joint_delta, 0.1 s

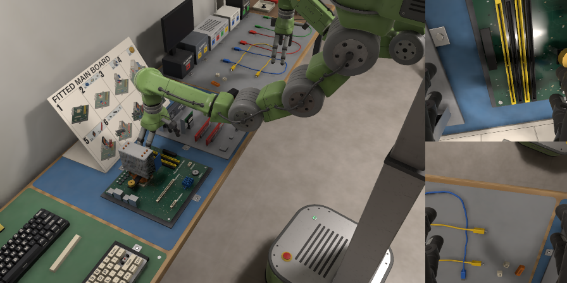R joints 6 -19 79 56 113 156 -3, 482 -236 158, -1 0 -100, -34 94 0, 126, tips 18 -74 147, 18 74 147, -18 74 147, -18 -74 147. L joints 19 28 15 58 135 127 26, 584 366 50, -1 0 -100, 1 100 0, 126, tips 19 74 147, 18 -74 147, -18 -74 146, -18 74 147. Torso joints 742. Base. Camera -146 958 930, 46 -56 -69, -78 -63 -2

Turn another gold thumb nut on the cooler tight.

R501487510507498503497500 L507419548568465554458500t501500500i500499500m500500500 B501500499
